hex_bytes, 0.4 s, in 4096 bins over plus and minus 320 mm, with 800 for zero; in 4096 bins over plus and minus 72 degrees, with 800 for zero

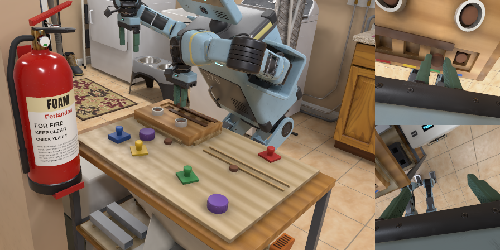R -222 399 1556, 0 100 0, -58 0 81, 110. L -1 531 1287, 0 100 0, -72 0 70, 23. Base. Camera 1415, 2 44 90, 100 -5 0

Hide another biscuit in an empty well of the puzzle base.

80080080080080080000080080189A800800800D36800800800
